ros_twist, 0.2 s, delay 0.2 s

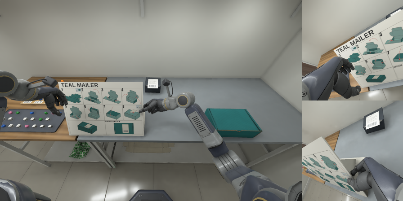R 499 55 935, -31 88 -37, 86 10 -50, 0, tips 17 37 124, 21 51 126, 6 45 63, -10 42 56, -22 42 51. L 439 396 1023, -6 -4 -100, -97 -24 7, 52, tips 15 -14 124, 21 -81 125, 4 -81 125, -13 -80 122, -28 -83 109. Base. Camera 115 2 1397, 71 0 -71, 1 -100 0

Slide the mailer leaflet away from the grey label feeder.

right_twist: {linear: {x: 0.000, y: 0.000, z: 0.000}, angular: {x: 0.00, y: 0.00, z: 0.00}}
right_gripper: {position: 0.007}
right_thumb: {thumb_x: 0.000, thumb_y: -0.035, thumb_z: 0.000}
right_index: {index_x: -0.009, index_y: 0.052, index_z: -0.001}
right_middle: {middle_x: 0.000, middle_y: -0.005, middle_z: 0.015}
right_ring: {ring_x: 0.002, ring_y: -0.003, ring_z: 0.007}
right_little: {little_x: -0.002, little_y: -0.005, little_z: 0.005}
left_twist: {linear: {x: 0.000, y: 0.000, z: 0.000}, angular: {x: 0.00, y: 0.00, z: 0.00}}
left_gripper: {position: 0.052}
left_thumb: {thumb_x: 0.000, thumb_y: 0.000, thumb_z: 0.000}
left_index: {index_x: 0.000, index_y: 0.000, index_z: 0.000}
left_middle: {middle_x: 0.000, middle_y: 0.000, middle_z: 0.000}
left_ring: {ring_x: 0.000, ring_y: 0.000, ring_z: 0.000}
left_little: {little_x: 0.000, little_y: 0.000, little_z: 0.000}
cmd_vel: {linear: {x: 0.000, y: 0.000}, angular: {z: 0.00}}
